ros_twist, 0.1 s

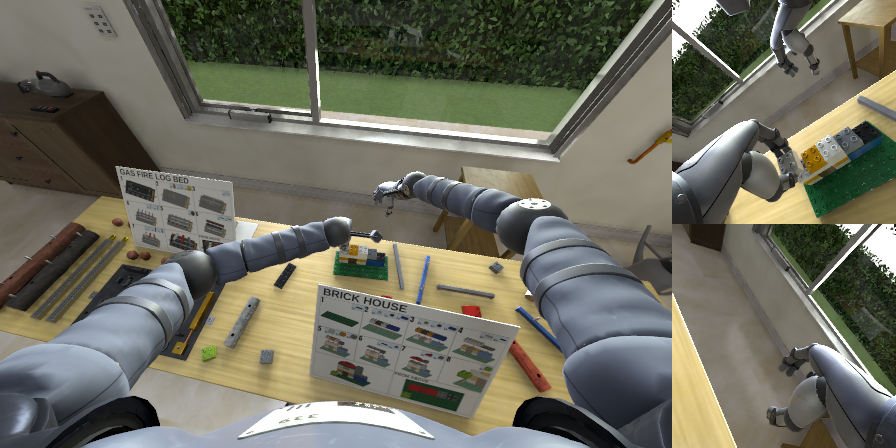R 719 -173 119, 0 1 -100, 94 34 0, 54, tips 15 12 124, 24 81 125, 7 81 125, -10 40 66, -21 39 60. L 566 -27 114, 0 0 -100, -99 13 0, 25, tips 16 -27 124, 23 -67 126, 6 -67 125, -10 -43 56, -22 -42 51. Base. Head 0 52. Camera 126 0 766, 62 0 -78, 0 -100 0

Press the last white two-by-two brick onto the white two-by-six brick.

right_twist: {linear: {x: 0.000, y: 0.000, z: 0.000}, angular: {x: 0.00, y: 0.00, z: 0.00}}
right_gripper: {position: 0.054}
right_thumb: {thumb_x: 0.000, thumb_y: 0.000, thumb_z: 0.000}
right_index: {index_x: 0.000, index_y: 0.000, index_z: 0.000}
right_middle: {middle_x: 0.000, middle_y: 0.000, middle_z: 0.000}
right_ring: {ring_x: 0.000, ring_y: 0.000, ring_z: 0.000}
right_little: {little_x: 0.000, little_y: 0.000, little_z: 0.000}
left_twist: {linear: {x: 0.000, y: 0.000, z: 0.000}, angular: {x: 0.00, y: 0.00, z: 0.00}}
left_gripper: {position: 0.010}
left_thumb: {thumb_x: 0.000, thumb_y: 0.000, thumb_z: 0.000}
left_index: {index_x: 0.000, index_y: 0.000, index_z: 0.000}
left_middle: {middle_x: 0.000, middle_y: 0.000, middle_z: 0.000}
left_ring: {ring_x: 0.000, ring_y: 0.000, ring_z: 0.000}
left_little: {little_x: 0.000, little_y: 0.000, little_z: 0.000}
cmd_vel: {linear: {x: 0.000, y: 0.000}, angular: {z: 0.00}}
head: {pan: 0.00, tilt: 0.00}
